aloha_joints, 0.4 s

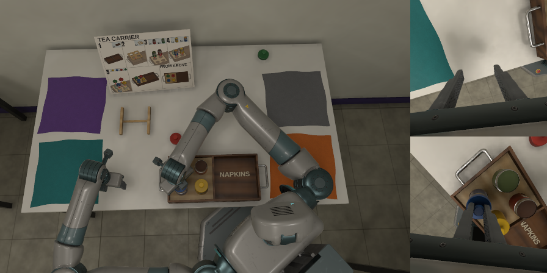R joints 98 1 -86 113 99 -90 107, 405 111 140, 0 0 -100, 8 -100 0, 21. L joints 98 54 -87 108 97 -97 7, 570 315 158, 0 0 -100, -74 -67 0, 67. Torso joints 637. Base. Camera 170 171 1417, 24 -20 -95, -64 -77 0
[1.710, 0.942, -1.522, 1.887, 1.695, -1.696, 0.116, 0.53, 1.707, 0.022, -1.507, 1.965, 1.721, -1.578, 1.867, 0.16, 0.637, 0.000, 0.000, 0.000]

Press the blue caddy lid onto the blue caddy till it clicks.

[1.710, 0.942, -1.522, 1.887, 1.695, -1.695, 0.116, 0.53, 1.702, 0.022, -1.512, 1.969, 1.714, -1.574, 1.869, 0.00, 0.637, 0.000, 0.000, 0.000]
